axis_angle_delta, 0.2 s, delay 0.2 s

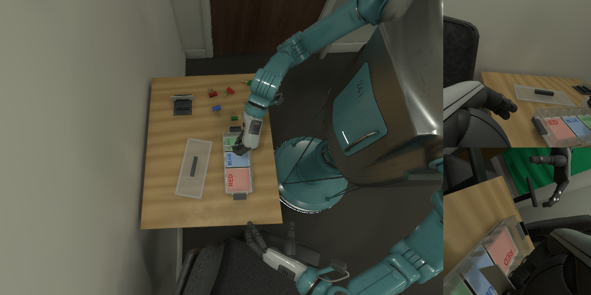R 458 40 69, 42 1 -91, -1 100 1, 0, tips 14 38 124, 21 50 125, 4 52 125. L 378 290 92, 1 -82 -57, -100 -1 0, 96, tips 15 12 123, 21 -106 124, 4 -106 125. Base. Camera 508 278 737, 1 -33 -94, -100 2 -1

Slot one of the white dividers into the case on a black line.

right position: 0.0 -0.1 -0.4; rotation: 0.78 -0.26 -0.56 4.9; thumb: 0.2 1.0 -0.3; index: 0.0 -0.1 -0.1; middle: 0.0 -0.3 -0.1
left position: 0.0 0.0 0.0
base: 0.0 0.0 0.0
